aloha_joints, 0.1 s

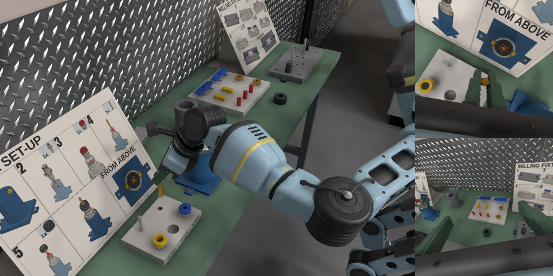R joints 56 101 26 136 -77 57 35, 401 -282 424, 83 38 -40, 41 -91 -1, 110. L joints 101 69 -61 88 -116 74 35, 619 526 123, 52 16 -84, 29 -96 0, 11. Torso joints 366. Base. Camera 198 1066 739, 38 -71 -59, -88 -48 1
[1.762, 1.198, -1.062, 1.536, -2.020, 1.287, 0.606, 0.10, 0.976, 1.763, 0.446, 2.366, -1.350, 1.001, 0.616, 1.00, 0.366, 0.000, 0.000, 0.000]

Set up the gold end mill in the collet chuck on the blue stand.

[1.834, 1.178, -1.029, 1.601, -2.009, 1.414, 0.633, 0.00, 0.976, 1.762, 0.445, 2.366, -1.350, 1.002, 0.615, 1.00, 0.366, 0.000, 0.000, 0.000]
